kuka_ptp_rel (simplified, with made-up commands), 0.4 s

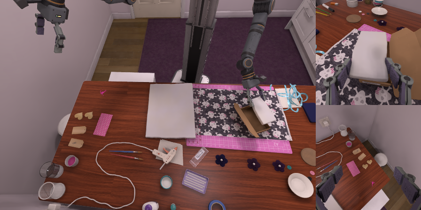R joints 68 9 60 -12 -93 5, 746 -373 583, 52 -34 -78, -35 -92 17, 106. L joints -26 24 90 136 41 98, 380 490 111, 55 62 -56, 77 -64 6, 74. Torso joints 890. Camera 1012 212 959, -41 -26 -87, -40 91 -8

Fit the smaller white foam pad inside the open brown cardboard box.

R: PTP_REL {A1 -0.02, A2 0.01, A3 0.05, A4 0.01, A5 -0.03, A6 -0.01}
R: GRIP(106.0)
L: PTP_REL {A1 0.02, A2 -0.17, A3 -0.09, A4 -0.22, A5 -0.05, A6 0.06}
L: GRIP(73.0)
